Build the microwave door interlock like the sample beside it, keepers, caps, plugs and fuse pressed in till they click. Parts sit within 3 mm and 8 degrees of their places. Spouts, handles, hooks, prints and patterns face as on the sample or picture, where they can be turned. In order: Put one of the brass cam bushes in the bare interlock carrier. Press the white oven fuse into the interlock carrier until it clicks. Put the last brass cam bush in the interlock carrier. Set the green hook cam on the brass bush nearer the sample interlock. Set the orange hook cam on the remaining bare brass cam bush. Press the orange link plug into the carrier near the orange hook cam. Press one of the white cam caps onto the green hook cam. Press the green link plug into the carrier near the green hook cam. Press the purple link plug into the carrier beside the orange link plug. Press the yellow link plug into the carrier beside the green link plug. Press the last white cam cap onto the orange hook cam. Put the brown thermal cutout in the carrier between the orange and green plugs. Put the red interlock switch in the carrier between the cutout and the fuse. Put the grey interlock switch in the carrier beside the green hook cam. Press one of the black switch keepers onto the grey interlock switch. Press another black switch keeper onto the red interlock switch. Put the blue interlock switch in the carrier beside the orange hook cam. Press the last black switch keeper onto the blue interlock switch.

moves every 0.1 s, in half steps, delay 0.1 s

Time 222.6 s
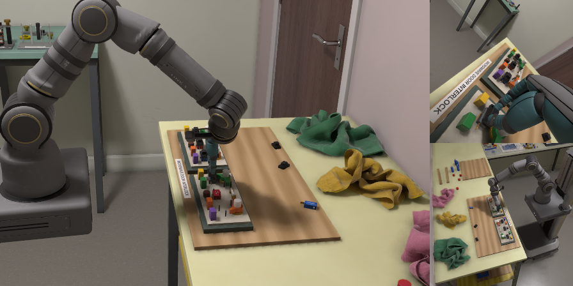C525 R507654539500600500487500599002t513528604i513549606m506537554e448565522

R500506502
R500508500
R502508498
R502508498
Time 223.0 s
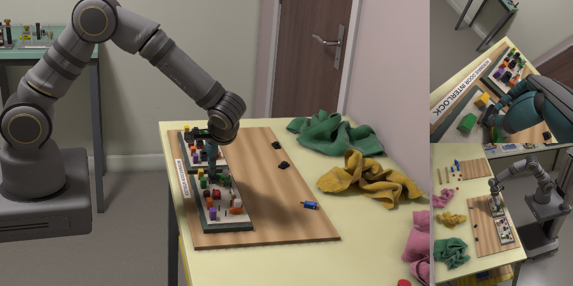C525 R507655539500600500489500599002t513528604i513549606m506537554e449565522

hold
R500502500
hold
Rt502512496m500501499
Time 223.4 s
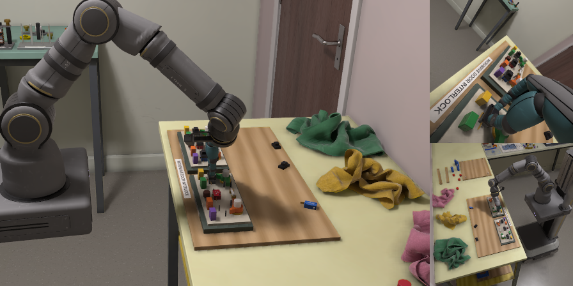C525 R507656539500600500489500599003t513528604i513549606m506537554e449565522

hold
Rt503515495i503486495
Rt504524490i505477489m500500501
Rt504531485i506471484
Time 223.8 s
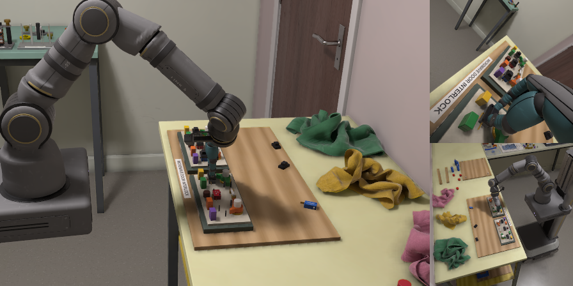C525 R507656539500600500489500599003t513528604i514549606m506538553e449565522

R500504500i506471483m500499500e503502508
R500508500t504531484i506470483m500500499
R500512500
R500514500
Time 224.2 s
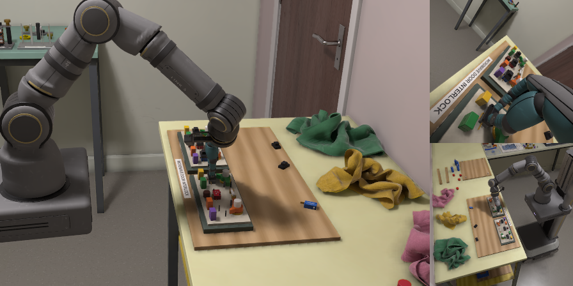C525 R507656539500600500489500599002t513529604i514549605m506538553e449565523

R500518500
R500522500
R500526500
R500528500
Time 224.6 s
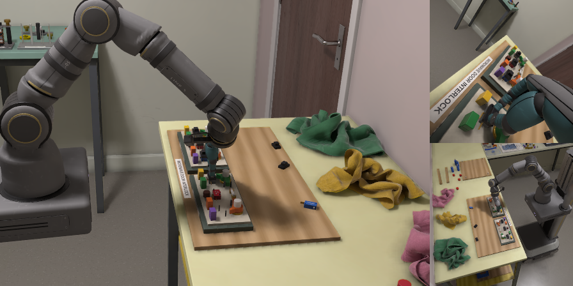C525 R507656539500600500489500599002t513529604i514548605m506538553e449566523

hold
hold
R500522498
R500516498
R500510498
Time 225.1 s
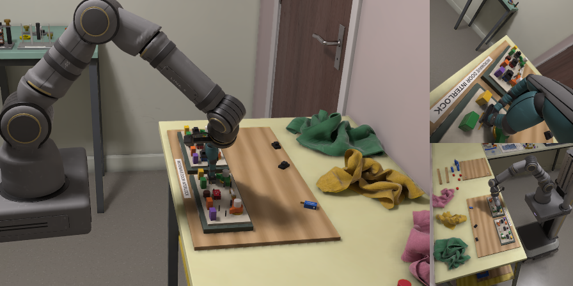C525 R507656539500600500489500599002t513528604i514548605m506538553e449566523

R500504500
R500502500
hold
hold
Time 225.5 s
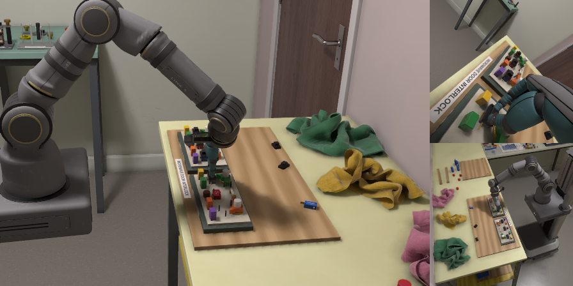C525 R507656539500600500489500599002t513528604i514548605m506538553e449566522

Rt502524490i504477489
Rt501509497i501492497
Rt500499500i500501500
Rt500499500i500501500
Rt500499500i500502500
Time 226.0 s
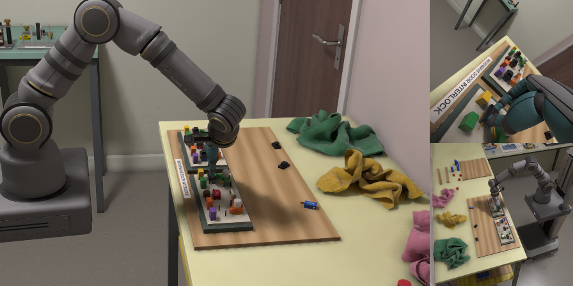C525 R507656539500600500489500599004t513526605i514549605m506538553e449565522

Rt501498500i500503500
Rt501495499i500506500m500500501
Ri499507500m500500502
Rt500498500i499508501m500499506
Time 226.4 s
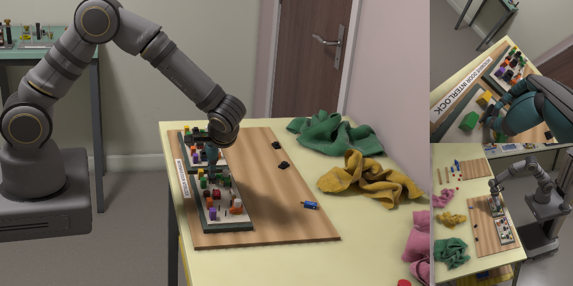C525 R507656539500600500489500599010t513522604i514552604m506538554e449565522

Ri498507501m500500505
Ri499501500m500500505
Rt499501500i500498500
hold
